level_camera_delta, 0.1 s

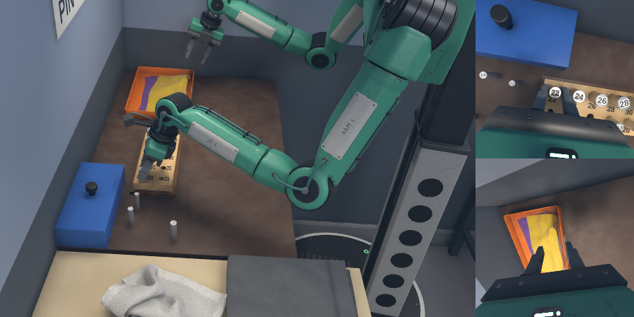R -77 774 1594, -31 95 0, 95 31 1, 45. L -175 842 1051, -38 93 0, 0 0 100, 28. Base. Camera 899, 5 60 80, 100 -8 0

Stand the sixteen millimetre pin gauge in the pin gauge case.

L499494500500499500500 B500500500
